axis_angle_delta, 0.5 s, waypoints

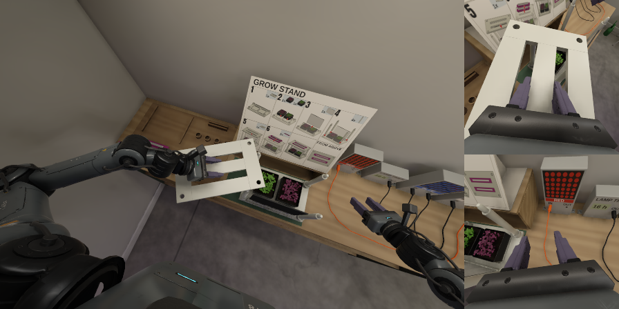R 437 -428 205, 66 24 -71, 34 -94 0, 50. L 359 130 259, 36 -61 -70, -86 -51 0, 44. Base. Head 20 69. Camera 212 19 853, 34 12 -93, 34 -94 0

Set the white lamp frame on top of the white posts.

right position: 0.0 0.0 0.0
left position: 3.5 -19.8 0.2; rotation: 0.00 0.00 -1.00 23.0; gripper: 3.4
base: 0.0 0.0 0.0
